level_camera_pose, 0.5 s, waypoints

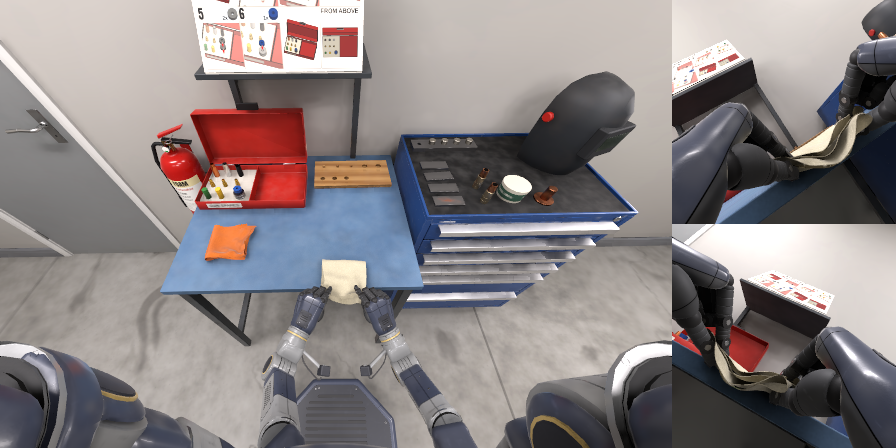R 66 713 301, -44 31 84, -15 -95 27, 0, tips 15 39 126, 16 54 126, 6 45 64, -10 42 57, -22 42 51. L -24 710 297, 38 50 78, -22 87 -45, 0, tips 15 -39 126, 17 -54 126, 6 -45 63, -10 -43 56, -22 -42 51. Base. Head 0 52. Camera 1572, 0 79 62, 100 0 0
R516678325456531584485405527000t500500500i500500500m500500500r500500500l500500500 L494678324538550578478587455000t500500500i500500500m500500500r500500500l500500500 B500500500 E500500

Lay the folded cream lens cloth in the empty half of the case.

R516676326456534583484406530000t502515495i503484494r500501499 L494676325538549578479587456000t502481494i502514495
